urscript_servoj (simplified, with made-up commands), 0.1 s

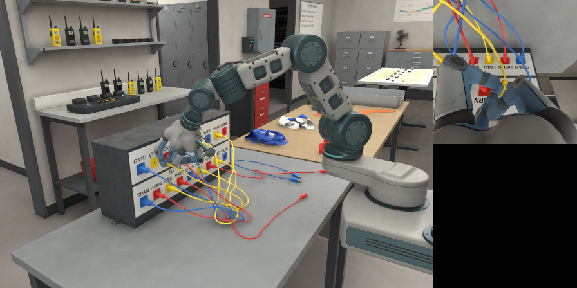R joints 13 -63 27 91 30 37 -18, 651 251 193, 52 -1 -86, 61 70 36, 23, tips 0 -25 127, -23 0 98, 0 17 156, -17 0 156. Torso joints 585. Base. Camera -8 963 571, 54 -78 -31, -83 -56 -2
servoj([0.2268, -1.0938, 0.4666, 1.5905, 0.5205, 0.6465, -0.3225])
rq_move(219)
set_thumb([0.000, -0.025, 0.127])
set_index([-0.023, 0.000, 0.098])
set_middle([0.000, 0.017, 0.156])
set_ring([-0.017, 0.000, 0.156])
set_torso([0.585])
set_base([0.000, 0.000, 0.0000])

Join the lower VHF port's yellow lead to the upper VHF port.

servoj([0.2147, -1.0581, 0.4972, 1.5528, 0.5136, 0.6493, -0.3345])
rq_move(243)
set_middle([0.000, -0.002, 0.145])
set_ring([0.002, 0.000, 0.144])
set_base([0.000, 0.000, -0.0004])
